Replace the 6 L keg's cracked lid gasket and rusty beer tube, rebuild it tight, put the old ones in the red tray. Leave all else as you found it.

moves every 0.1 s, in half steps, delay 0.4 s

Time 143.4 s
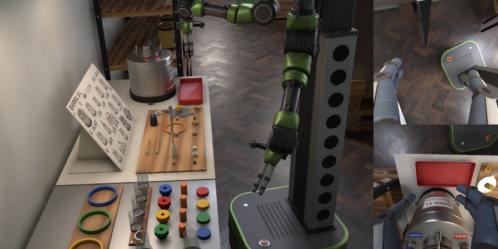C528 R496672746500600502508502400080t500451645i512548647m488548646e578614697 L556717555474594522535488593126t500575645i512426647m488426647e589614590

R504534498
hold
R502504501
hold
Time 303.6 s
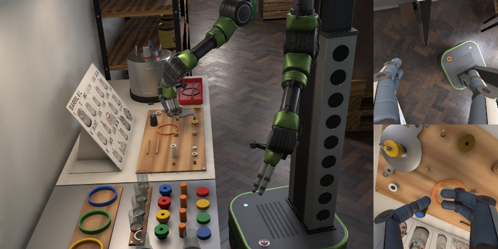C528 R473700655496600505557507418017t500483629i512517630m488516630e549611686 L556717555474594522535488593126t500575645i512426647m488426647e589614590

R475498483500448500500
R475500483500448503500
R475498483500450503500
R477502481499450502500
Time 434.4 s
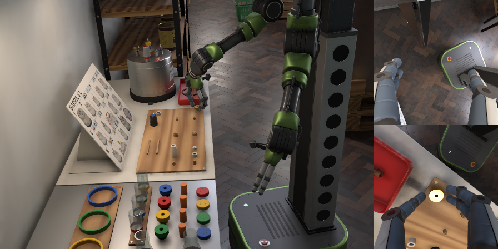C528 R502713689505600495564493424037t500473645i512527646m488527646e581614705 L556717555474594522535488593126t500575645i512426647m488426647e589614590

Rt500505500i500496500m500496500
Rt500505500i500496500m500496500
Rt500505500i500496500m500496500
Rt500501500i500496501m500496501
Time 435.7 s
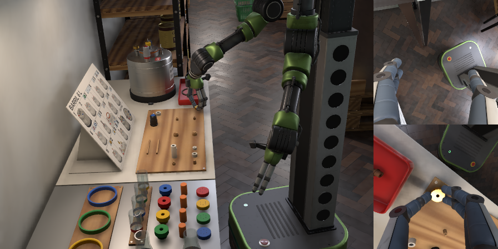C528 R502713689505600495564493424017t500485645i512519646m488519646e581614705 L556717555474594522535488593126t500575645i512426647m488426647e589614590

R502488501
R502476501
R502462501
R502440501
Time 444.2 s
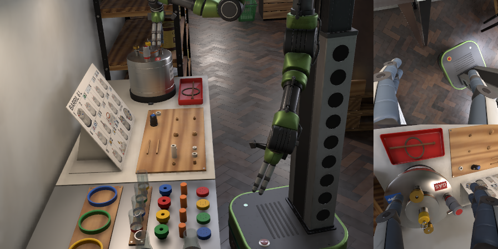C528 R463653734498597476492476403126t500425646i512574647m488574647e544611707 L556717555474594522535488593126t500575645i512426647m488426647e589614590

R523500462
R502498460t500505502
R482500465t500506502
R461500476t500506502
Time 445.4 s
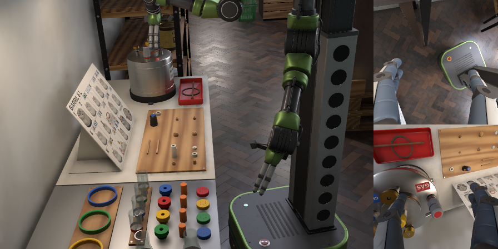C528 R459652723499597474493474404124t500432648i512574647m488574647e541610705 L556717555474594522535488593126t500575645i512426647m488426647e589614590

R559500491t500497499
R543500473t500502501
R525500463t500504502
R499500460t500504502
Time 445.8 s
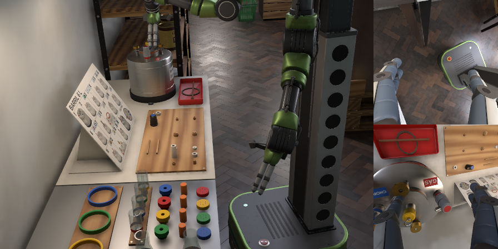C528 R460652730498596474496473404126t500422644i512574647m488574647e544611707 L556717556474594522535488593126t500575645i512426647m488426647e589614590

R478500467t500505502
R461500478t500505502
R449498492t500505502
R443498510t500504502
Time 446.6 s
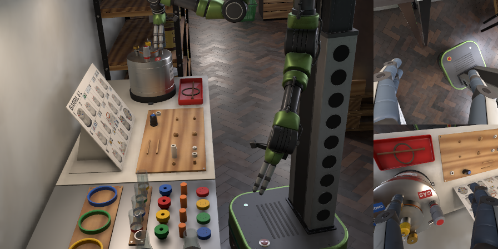C528 R465652723500597474491474404126t500427646i512574647m488574647e546612705 L556717555474594522536488593126t500575645i512426647m488426647e589614590

R547496525t500493497
R556498507t500494497
R557498490t500498499
R543500473t500502501
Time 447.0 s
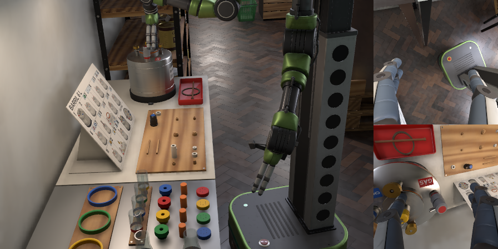C528 R457653728499596474494474404126t500429647i512574647m488574647e541610707 L555717555474594522535488593126t500575645i512426647m488426647e589614590

R525500466t500504502
R511500473t500504502
Rt500505503
Rt500504502
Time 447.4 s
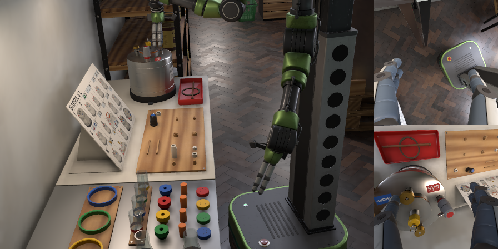C528 R465653729498596474495474404126t500420643i512574647m488574647e548612706 L556717556474594522536488593126t500575645i512426647m488426647e589614590

hold
Rt500503502
hold
R493498492
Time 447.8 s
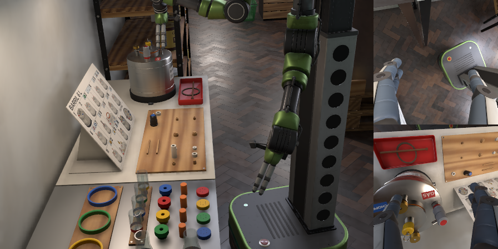C528 R467653725499597474494474404126t500423645i512574647m488574647e550612705 L556717555474594522535488593126t500575645i512426647m488426647e589614590

R483500483
R468500482t500502500
R455498489
R446498503
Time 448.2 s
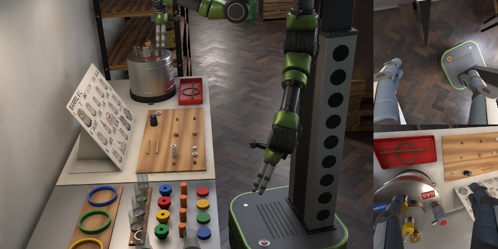C528 R467653725499597474494474404126t500425646i512574647m488574647e549612705 L556717555474594522535488593126t500575645i512426647m488426647e589614590

R448500520t500496498
R468502533t500494497
R490500541t500492497
R516498541t500491497
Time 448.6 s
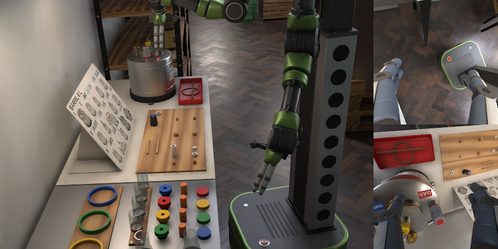C528 R463652723499597474493474404126t500431648i512574647m488574647e544611705 L556717555474594522536488593126t500575645i512426647m488426647e589614590

R538498533t500492497
R550498518t500493497
R558500501
R551500482
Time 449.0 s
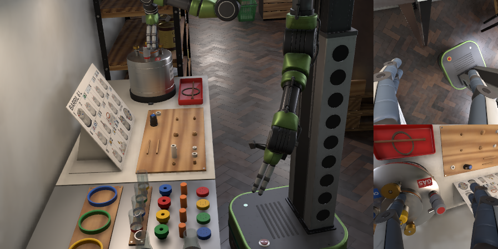C528 R457653727499596474495473404126t500429647i512574647m488574647e541610707 L555717555474594522535488593126t500575645i512426647m488426647e589614590

R536500468t500503502
R513500462t500504502
R492500462t500505502
R470500473t500506502
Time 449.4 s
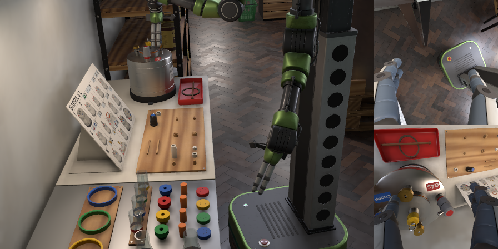C528 R464653730498596474496474404126t500419643i512574647m488574647e547612706 L556717556474594522536488593126t500575645i512426647m488426647e589614590

R453498485t500506503
R445498501t500505502
R439498518t500504502
R454502535
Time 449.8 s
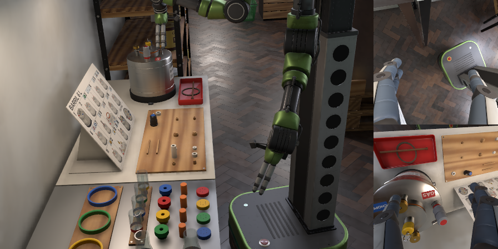C528 R467653724499597474494474404126t500421644i512574647m488574647e548612704 L556717555474594522536488593126t500575645i512426647m488426647e589614590

R482502545t500495498
R512500543t500492497
R538498533
R553496514t500495498
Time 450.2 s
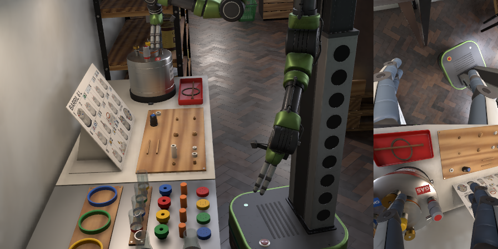C528 R461653723499597474492474404126t500431648i512574647m488574647e542611705 L557717555474594522535488593126t500575645i512426647m488426647e589614590

R560498500t500496498
R552498480t500501500
R535500467
R512500460t500504502
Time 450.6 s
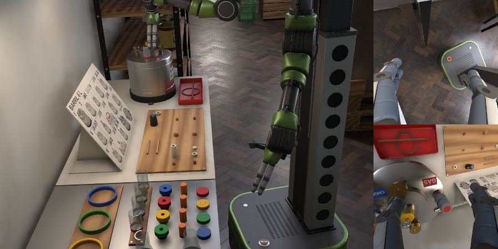C528 R459653730498596474496474404126t500424645i512574647m488574647e543611707 L555717556474594522535488593126t500575645i512426647m488426647e589614590

R489500463t500504502
R469500472t500506503
R454498486
R445498501t500505503
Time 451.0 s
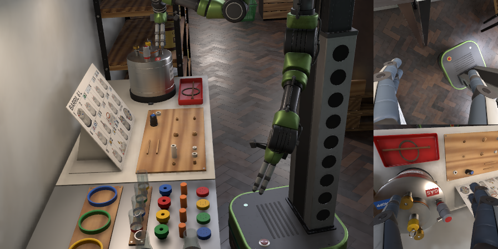C528 R467653728498597474495474404126t500421643i512574647m488574647e548612705 L556717556474594522536488593126t500575645i512426647m488426647e589614590

R441500519
R457502534t500497499
R483502543t500495498
R513498541t500492496
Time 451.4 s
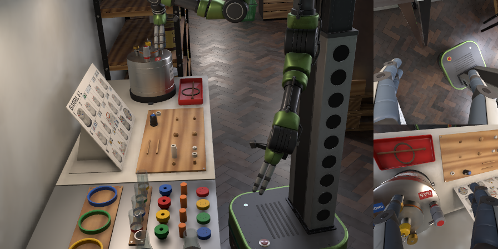C528 R466653723500597474491474404126t500425645i512574647m488574647e547612705 L556717555474594522536488593126t500575645i512426647m488426647e589614590

R538496533t500493497
R543496527t500493497
R537498527
R522498523t500499499
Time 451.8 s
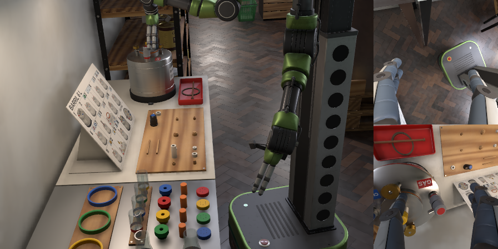C528 R457653727499596474494474404126t500429648i512574647m488574647e540610707 L555717555474594522535488593126t500575645i512426647m488426647e589614590

R507498516t500501500
Rt500502501
Rt500502501
Rt500502501
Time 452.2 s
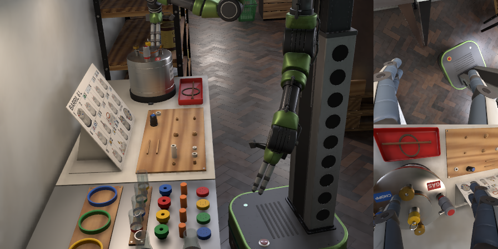C528 R462653731499596473496473404126t500422644i512574647m488574647e544611707 L556717556474594522535488593126t500575645i512426647m488426647e589614591

hold
R504494501t500506501i500495500m500495500
R503480500t500512500i500488500m500488500
R503466500502498501500t500512500i500488500
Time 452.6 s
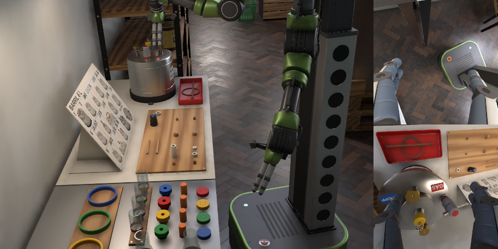C528 R462653733499596474495474404126t500424645i512574647m488574647e544611707 L556717555474594522535488593126t500575645i512426647m488426647e589614590

R500460503502492501500t500510499i500489499m500490499
R501466506504484501500t500497499i500489499m500490499
R501480508504478501500t500494500i500489500m500490500
R502494510506474502500i500488500m500489500
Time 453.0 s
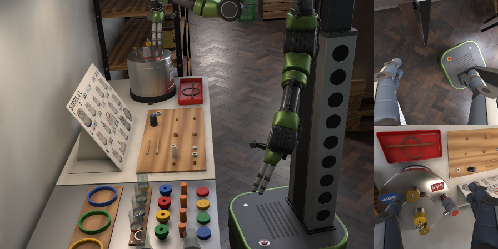C528 R463652733499596474495474404121t500430646i512569647m488568647e544611708 L556717555474594522535488593126t500575645i512426647m488426647e589614590

R504502511505474504500i500487500m500488500
R504504511505474504500i500488500m500489500
R502504510506474502500i500488500m500488500
R502504510506474502500i500488500m500488500
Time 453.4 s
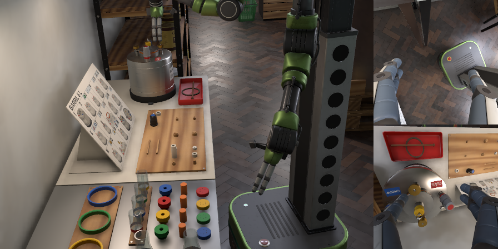C528 R462647734500597476503476403103t500433645i512553646m488553647e543611708 L556717555474594522535488593126t500575645i512426647m488426647e589614590

R502504510506474502500i500488500m500488500
R501504511506474502500i500490500m500488500
R502504510506474502500t500505501i500499500m500499500
R502504510505474504500t500504500i500497500m500497500
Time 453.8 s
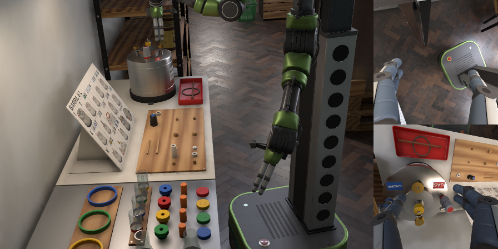C528 R463648736502598479518479404091t500431646i512538647m488540647e545611707 L556717555474594522535488593126t500575645i512426647m488426647e589614590

R502506510505474504500t500511500i500498500m500497500
R503504513505474504500t500510499
R501504511506474502500t500510500
R501504511506474502500t500511500
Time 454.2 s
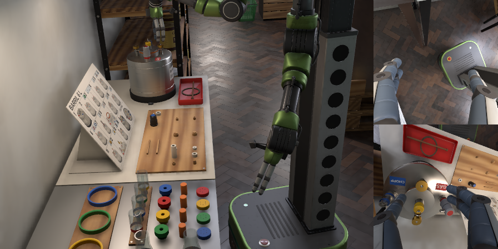C528 R463648738504598483532482407079t500433646i512529647m488530647e547612707 L556717555474594522535488593126t500575645i512426647m488426647e589614590

R502504510506474502500t500512500
R504504511506474502500t500511500
R502504510505474504500t500511500
R502504510505474504500t500511500
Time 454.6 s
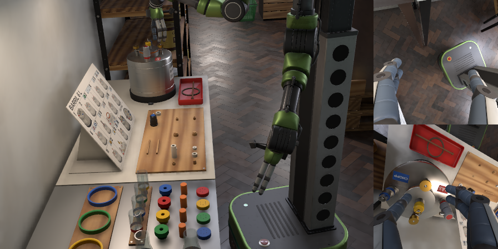C528 R463649740505599486546485413065t500445646i512527647m488527647e548612707 L556717555474594522535488593126t500575645i512426647m488426647e589614590

R502506510503474503500t500512500
R502506510506474502500t500512500
R504506511506474502500t500502499i500497499m500497499
R504510511506474502500t500505498i500494498m500494498
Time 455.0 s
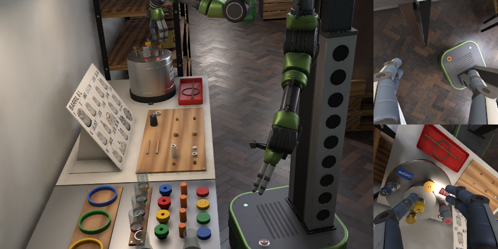C528 R463650741505599489557488419053t500457646i512527647m488527647e550612707 L556717555474594522535488593126t500575645i512426647m488426647e589614590

R502524510503478503500t500503500i500499500m500499500
R502538507503484503500t500507499i500498500m500498500
R502534504t500510498i500496499m500496499
R502518501502496501500t500500501i500502501m500503501
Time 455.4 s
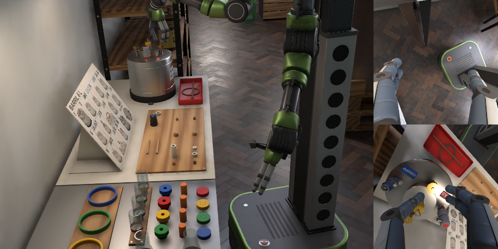C528 R463651743506600493570491429040t500469645i512526646m488525646e552613706 L556717555474594522535488593126t500575645i512426647m488426647e589614590

Rt500497501m500504501
R503500500
hold
Rt500501500i500499500m500499500
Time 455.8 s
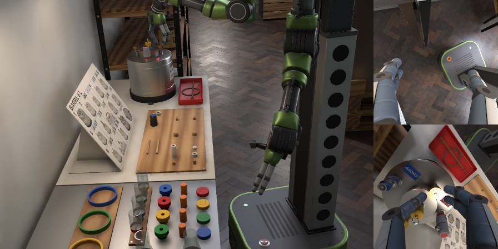C528 R463657744505600495576493435028t500477644i512522645m488522646e553613706 L556717555474594522535488593126t500575645i512426647m488426647e589614590

Rt500505500i500495500m500494500
R502500501
Rt500505500i500495500m500495500
Rt500505500i500495500m500494500
Rt500505500i500495500m500494500
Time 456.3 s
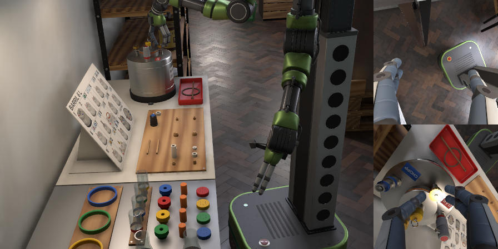C528 R463657744505600496576493436035t500473645i512525647m488526647e554613706 L556717555474594522535488593126t500575645i512426647m488426647e589614590

R503500500t500505500i500495500m500494500
Rt500499500i500495500m500500499
Rt500501500i500499500m500497499
Rt500518493i500487495m500485494
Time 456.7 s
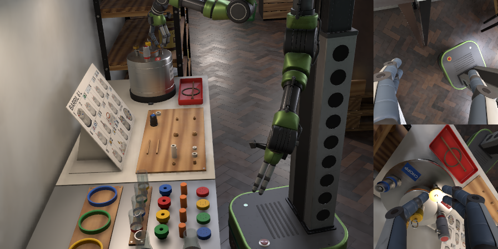C528 R463657744505600496576493436023t500479645i512519647m488519647e554613706 L556717555474594522535488593126t500575645i512426647m488426647e589614590

Rt500531484i500478489m500475489
hold
hold
Rt500530483i500476489m500474488
hold
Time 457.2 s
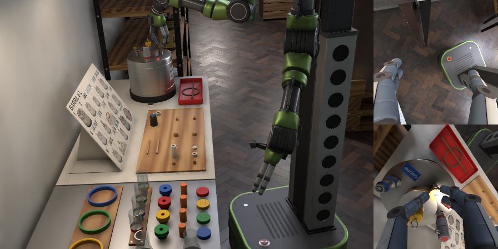C528 R463657744505600496576493436017t500481645i512515647m488517647e554613706 L556717555474594522535488593126t500575645i512426647m488426647e589614590

Rt500532482i500475488m500472487
Rt500535479i500472486m500470485
Rt500536477i500470484m500468484
Rm500469484
R503498500500506500500
R503498500500530500500
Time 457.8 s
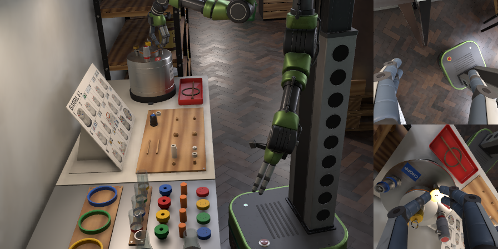C528 R463657744505600495576493436015t500483644i512515646m488516646e554613706 L556717555474594522535488593126t500575645i512426647m488426647e589614590

R503496500500558500500
R503496500500578500500
R503496500500588500500
R506496499500592500500
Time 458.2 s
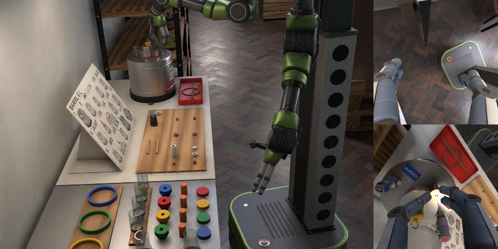C528 R463658744505600495575493434015t500483644i512515646m488516646e553613706 L556717555474594522535488593126t500575645i512426647m488426647e589614590

R504496498502592501500
R504496498501592498500
R504496498501592498500
R503496500501592498500
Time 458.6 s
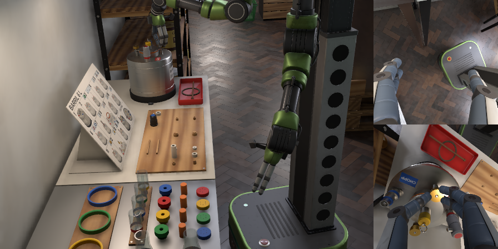C528 R463658745503600493542492410015t500483644i512515646m488516646e550612706 L556717556474594522535488593126t500575645i512426647m488426647e589614590

R503496500500592500500
R503496500500592500500
R503496500500586500500
R503496500501560498500
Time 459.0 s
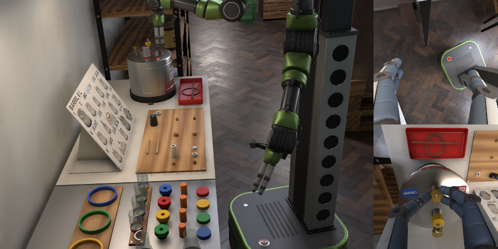C528 R463658745500600493492492401015t500483644i512515646m488516646e544611707 L556717556474594522535488593126t500575645i512426647m488426647e589614590

hold
hold
R500496500500504500500
hold
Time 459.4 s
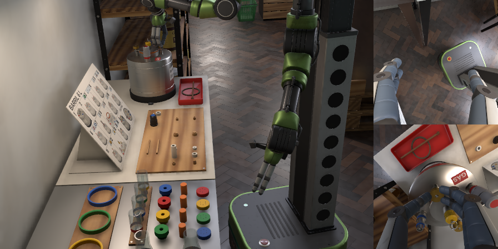C528 R463658745496600493451492413014t500484644i512515646m488516646e539609709 L556717555474594522535488593126t500575645i512426647m488426647e589614590

hold
Rt500533480i500471485m500470485
Rt500517492i500485494m500485494
Rt500499500i500500501m500500501
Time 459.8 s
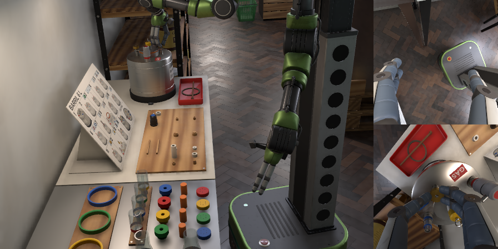C528 R463658744496600494439493421014t500484644i512515646m488516646e538609709 L556717555474594522535488593126t500575645i512426647m488426647e589614590

Rt500499500i500502500m500501500
Rt500498500i500503500m500503500
Rt500498499i500503499m500503499
Rt500493500i500509499m500509499
Rt500490501i500510500m500508500
Rt500494501i500509500
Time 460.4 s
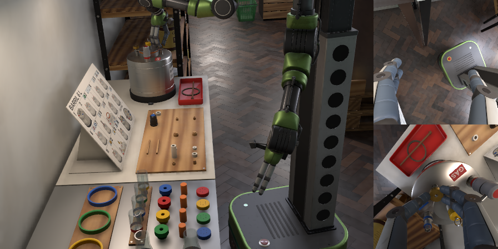C528 R463657744496600494439493421020t500480644i512517647m488518647e537609710 L556717555474594522535488593126t500575645i512426647m488426647e589614590

Rt500498501i500503500
hold
R503498500500474500500i500499500
R503498500500432500500
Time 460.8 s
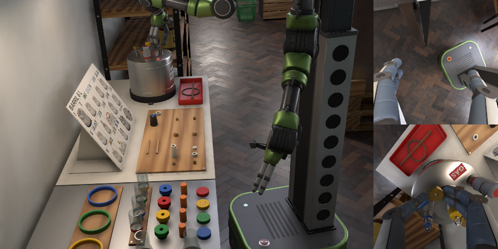C528 R463657745496600494439493421035t500473645i512525646m488525646e537609710 L556717555474594522535488593126t500575645i512426647m488426647e589614590

R501496498500394500500
R500496500502374501500
R500496500502366501500
R502498501500364503500
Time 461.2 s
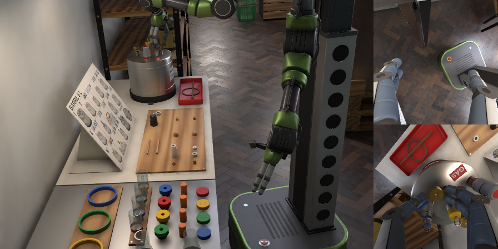C528 R463657744497600494449493414037t500473645i512527646m488526647e539609709 L556717555474594522535488593126t500575645i512426647m488426647e589614590

R502498501500364503500
R502498501502364501500
R500498503503390503500
R500498503503432503500
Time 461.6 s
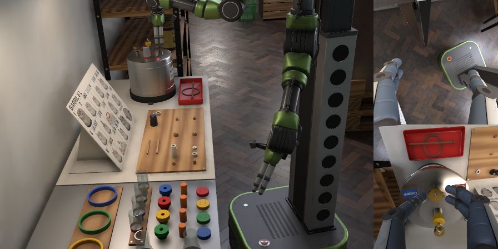C528 R463657744502600492519492402037t500473645i512527646m488526647e547612707 L556717555474594522535488593126t500575645i512426647m488426647e589614590

hold
hold
hold
R503498500
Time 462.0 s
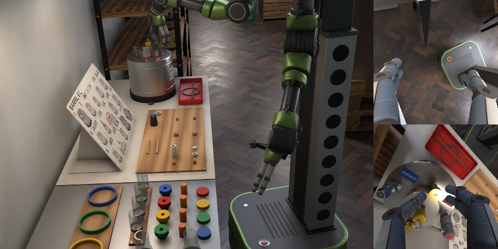C528 R463657744505600495574493433037t500473645i512527646m488526647e553613706 L556717555474594522535488593126t500575645i512426647m488426647e589614590

hold
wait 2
R504498498
hold
hold
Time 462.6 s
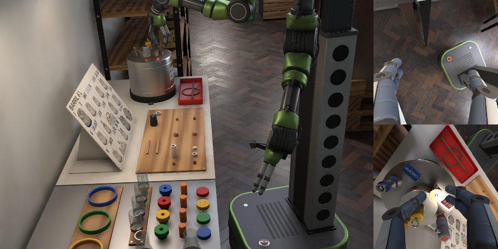C528 R463657744505600496576493436037t500473645i512527646m488526647e554613706 L556717555474594522535488593126t500575645i512426647m488426647e589614590

hold
R502502501t500504500i500496500m500495500
hold
R502502501t500504500i500496500m500495500
Rt500504500i500496500m500495500
Rt500504500i500496500m500495500
Rt500504500i500496500m500495500
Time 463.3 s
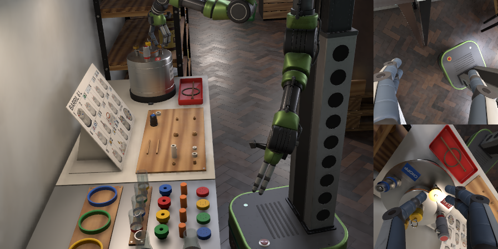C528 R463657744505600496576493436031t500475645i512524646m488523647e554613706 L556717555474594522535488593126t500575645i512426647m488426647e589614590

Rt500504500i500496500m500495500
Rt500499500i500496500m500495500
Rt500499500i500496501m500500499
Ri500496501
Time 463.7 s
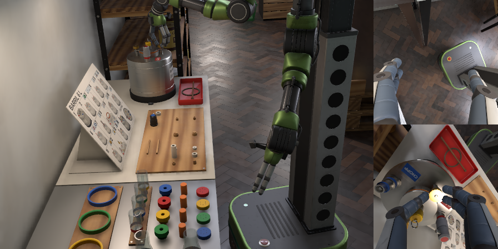C528 R463657744505600496576493436022t500480645i512520646m488518647e554613706 L556717555474594522535488593126t500575645i512426647m488426647e589614590

Ri500495500m500501499
Rt500508497i500495497m500493498
Rt500522490i500484492m500481493
Rt500533482i500476487m500473488
Rt500527487i500480491m500478491
Ri500480491
hold
